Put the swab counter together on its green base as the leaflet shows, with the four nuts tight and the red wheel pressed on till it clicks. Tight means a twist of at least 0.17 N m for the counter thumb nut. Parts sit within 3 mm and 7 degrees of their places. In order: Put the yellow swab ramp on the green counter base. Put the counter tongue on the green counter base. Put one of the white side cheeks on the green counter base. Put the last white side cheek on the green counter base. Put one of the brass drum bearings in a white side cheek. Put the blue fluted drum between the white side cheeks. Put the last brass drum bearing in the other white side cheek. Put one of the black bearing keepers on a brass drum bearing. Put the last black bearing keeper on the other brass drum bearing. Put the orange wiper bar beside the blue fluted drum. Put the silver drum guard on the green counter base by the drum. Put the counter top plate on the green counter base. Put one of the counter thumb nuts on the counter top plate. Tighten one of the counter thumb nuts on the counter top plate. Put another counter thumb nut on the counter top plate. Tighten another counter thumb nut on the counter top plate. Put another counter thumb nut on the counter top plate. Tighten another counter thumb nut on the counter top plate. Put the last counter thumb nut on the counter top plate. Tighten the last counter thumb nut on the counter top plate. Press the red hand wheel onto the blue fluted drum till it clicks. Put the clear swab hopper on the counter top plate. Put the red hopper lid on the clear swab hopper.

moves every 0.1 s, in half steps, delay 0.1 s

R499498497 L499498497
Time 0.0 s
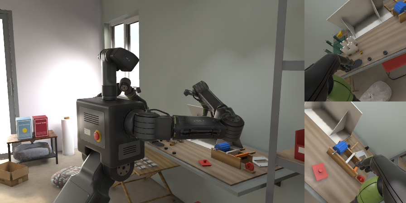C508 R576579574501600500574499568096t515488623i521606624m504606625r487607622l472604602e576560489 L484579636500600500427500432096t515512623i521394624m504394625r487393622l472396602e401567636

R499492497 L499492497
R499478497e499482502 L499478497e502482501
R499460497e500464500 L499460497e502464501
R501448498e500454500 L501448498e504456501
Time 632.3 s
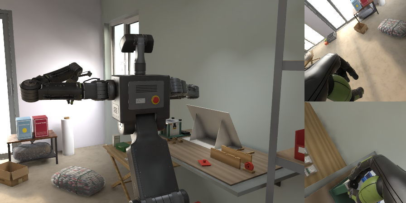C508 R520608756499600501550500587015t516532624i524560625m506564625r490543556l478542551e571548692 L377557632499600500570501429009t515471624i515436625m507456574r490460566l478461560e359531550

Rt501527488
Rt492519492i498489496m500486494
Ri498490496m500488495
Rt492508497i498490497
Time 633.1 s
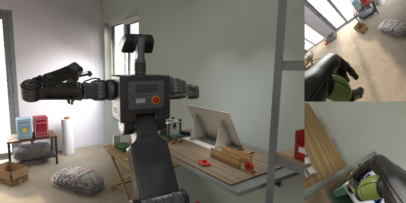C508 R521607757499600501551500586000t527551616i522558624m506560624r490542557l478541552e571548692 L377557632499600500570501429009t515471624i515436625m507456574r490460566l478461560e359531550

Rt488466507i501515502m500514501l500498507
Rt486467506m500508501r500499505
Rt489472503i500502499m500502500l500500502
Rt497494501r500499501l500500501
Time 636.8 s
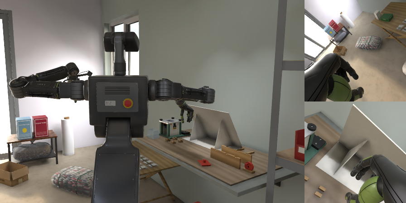C508 R563600701500600500583500555036t515521625i524572625m506572625r490540566l478539560e581546621 L379557653500600501532501405009t515471624i515436625m507456574r490460566l478461560e327531588

R512502479t500499500i500501500m500501500
R523504455
R539508427500498500500
R552510408t500499500
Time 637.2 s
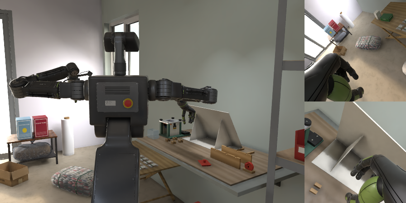C508 R566601695500600500583500556038t515521625i524573625m506573625r490540566l478539560e583545617 L379557653500600500532501405009t515471624i515436625m507456574r490460566l478461560e327531588

R560514392500498500500
R562516388
R562516386500498500500
R562516386500496500500
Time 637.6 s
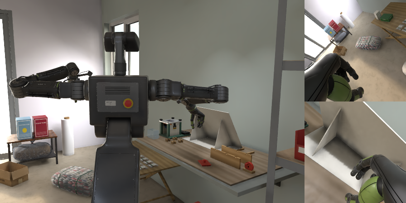C508 R579605672500600500582500557038t515520625i524573625m506573625r490540566l478539560e593541595 L380557653499600501532501405009t515471624i515436625m507456574r490460566l478461560e327531588

R563516384
R563516384e498446389
R566516388498498499500e487448393
R570516395500496500500
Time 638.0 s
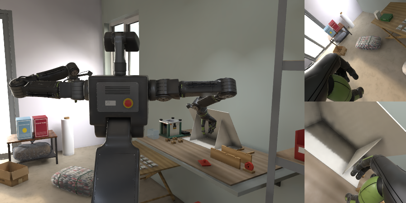C508 R592609647500600500581500558038t515520625i524573625m506573625r490540566l478539560e594530570 L380557653499600501532501405009t515471624i515436625m507456574r490460566l478461560e327531588

R586522414
R605524440
R616526478
R619526511
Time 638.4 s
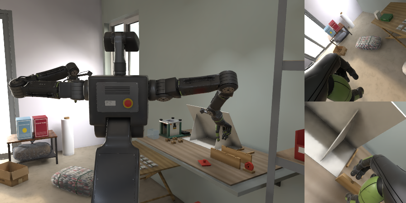C508 R611614631500600500580500560038t515520625i524573625m506573625r490540566l478539560e591521555 L379557652499600501532501405009t515471624i515436625m507456574r490460566l478461560e327531588

R613524530
R601520532
R573514526
R544508518
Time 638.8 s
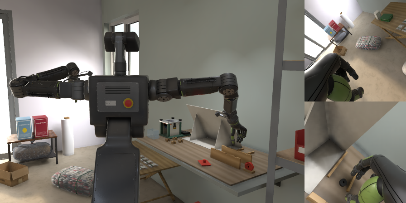C508 R635619636499600500580501560038t515520625i524573625m506573625r490540566l478539560e593524563 L380557653499600501532501405009t515471624i515436625m507456574r490460566l478461560e327531588

R518502509
hold
hold
hold
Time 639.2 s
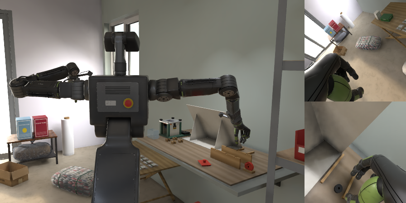C508 R639620637500600500580500560038t515520625i524573625m506573625r490540566l478539560e594527567 L380557653499600501532501405009t515471624i515436625m507456574r490460566l478461560e327531588

hold
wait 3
R497498501
hold
hold
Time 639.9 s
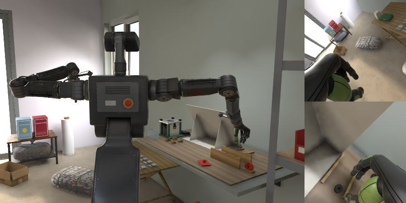C508 R638620638500600500580500560038t515520625i524573625m506573625r490540566l478539560e594527567 L380557653499600501532501405009t515471624i515436625m507456574r490460566l478461560e327531588

hold
R497516501
R495536502
R494550504
R495554502
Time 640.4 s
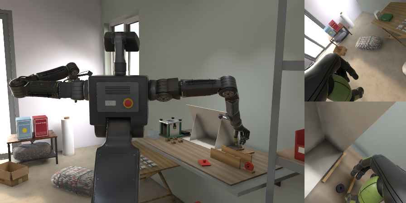C508 R638624638500600500580500560038t515520625i524573625m506573625r490540566l478539560e594528569 L380557653499600501532501405009t515471624i515436625m507456574r490460566l478461560e327531588

R496552501
R498544499
R498532499
R498520499
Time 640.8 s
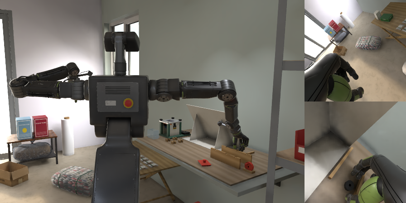C508 R638635638500600500580500560038t515520625i524573625m506573625r490540566l478539560e595534575 L380557653499600501532501405009t515471624i515436625m507456574r490460566l478461560e327531588

R498510499
hold
hold
hold
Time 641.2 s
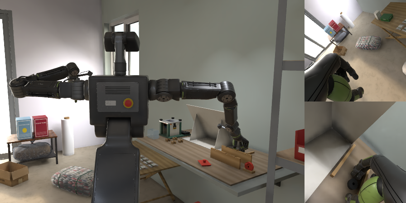C508 R638638638500600500580500559038t515520625i524573625m506573625r490540566l478539560e595535577 L380557653499600501532501405009t515471624i515436625m507456574r490460566l478461560e327531588

Rt500506500i500495500m500495500
hold
Ri500495500
Rt500506500i500494500m500495500
Rt500505500i500495500m500495500
